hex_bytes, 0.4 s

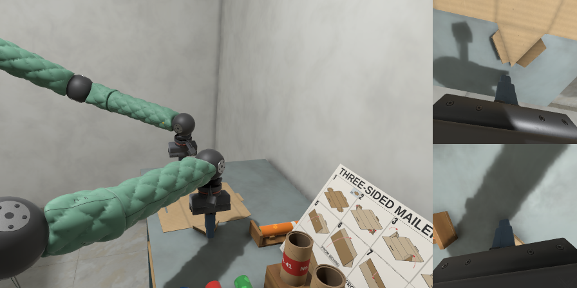R 9 566 725, 5 98 -17, -96 0 -29, 0. L -119 565 1143, -5 98 17, -96 0 -29, 0. Base. Camera 602, 2 37 93, 100 -5 0

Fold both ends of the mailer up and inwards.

7F97628F48017FE771FFF8898378E47EC80E780FFF800800800
